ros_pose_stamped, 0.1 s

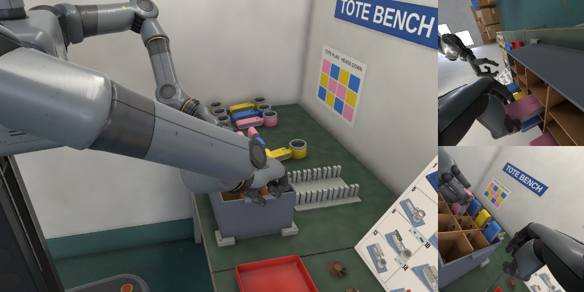R 489 -330 964, 33 11 -94, 89 29 35, 18, tips 17 29 123, 25 64 124, 6 64 124, -13 41 66. L 518 -96 966, 90 -14 -42, 17 98 4, 34, tips 17 -21 124, 26 -71 125, 6 -70 124, -14 -42 56. Base. Camera 205 -813 1403, 29 81 -50, 94 -34 -1
right_pose: {position: {x: 0.4889, y: -0.3295, z: 0.9640}, orientation: {x: 0.578, y: 0.797, z: 0.143, w: 0.102}}
right_gripper: {position: 0.0182}
right_thumb: {thumb_x: 0.0166, thumb_y: 0.0293, thumb_z: 0.1232}
right_index: {index_x: 0.0251, index_y: 0.0642, index_z: 0.1243}
right_middle: {middle_x: 0.0056, middle_y: 0.0638, middle_z: 0.1243}
right_ring: {ring_x: -0.0131, ring_y: 0.0405, ring_z: 0.0665}
left_pose: {position: {x: 0.5181, y: -0.0962, z: 0.9663}, orientation: {x: 0.083, y: 0.838, z: -0.028, w: 0.539}}
left_gripper: {position: 0.0337}
left_thumb: {thumb_x: 0.0169, thumb_y: -0.0205, thumb_z: 0.1236}
left_index: {index_x: 0.0257, index_y: -0.0711, index_z: 0.1250}
left_middle: {middle_x: 0.0056, middle_y: -0.0705, middle_z: 0.1244}
left_ring: {ring_x: -0.0135, ring_y: -0.0424, ring_z: 0.0565}
base: {forward: 0.0000, left: 0.0000, turn_left: 0.000}

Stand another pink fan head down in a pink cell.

right_pose: {position: {x: 0.4886, y: -0.3295, z: 0.9640}, orientation: {x: 0.577, y: 0.797, z: 0.144, w: 0.102}}
right_gripper: {position: 0.0179}
right_thumb: {thumb_x: 0.0167, thumb_y: 0.0294, thumb_z: 0.1232}
right_index: {index_x: 0.0248, index_y: 0.0642, index_z: 0.1243}
right_middle: {middle_x: 0.0056, middle_y: 0.0635, middle_z: 0.1243}
right_ring: {ring_x: -0.0133, ring_y: 0.0408, ring_z: 0.0659}
left_pose: {position: {x: 0.5167, y: -0.0961, z: 0.9518}, orientation: {x: 0.084, y: 0.838, z: -0.028, w: 0.539}}
left_gripper: {position: 0.0188}
left_thumb: {thumb_x: 0.0207, thumb_y: -0.0535, thumb_z: 0.1127}
left_index: {index_x: 0.0237, index_y: -0.0522, index_z: 0.1198}
left_middle: {middle_x: 0.0056, middle_y: -0.0562, middle_z: 0.1193}
left_ring: {ring_x: -0.0133, ring_y: -0.0420, ring_z: 0.0571}
base: {forward: -0.0001, left: 0.0000, turn_left: 0.000}
